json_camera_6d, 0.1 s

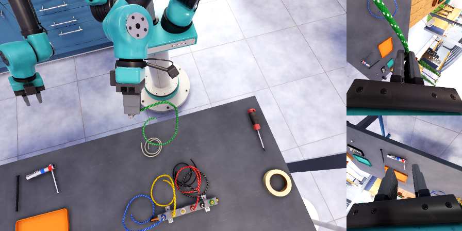R -554 -63 783, -19 72 66, 76 -31 57, 30. L -103 -18 499, -4 95 31, 0 31 -95, 6. Camera 1769, -2 -32 -95
{"right": {"position": [-0.554, -0.063, 0.783], "rotation": [-0.617, -0.615, 0.491, 0.762, -0.313, 0.566], "gripper": 0.030}, "left": {"position": [-0.103, -0.018, 0.499], "rotation": [0.999, 0.039, 0.015, 0.002, 0.315, -0.949], "gripper": 0.006}}

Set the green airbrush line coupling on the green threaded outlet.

{"right": {"position": [-0.554, -0.063, 0.783], "rotation": [-0.617, -0.616, 0.490, 0.762, -0.313, 0.566], "gripper": 0.030}, "left": {"position": [-0.041, -0.025, 0.497], "rotation": [0.995, -0.005, -0.100, -0.094, 0.300, -0.949], "gripper": 0.000}}
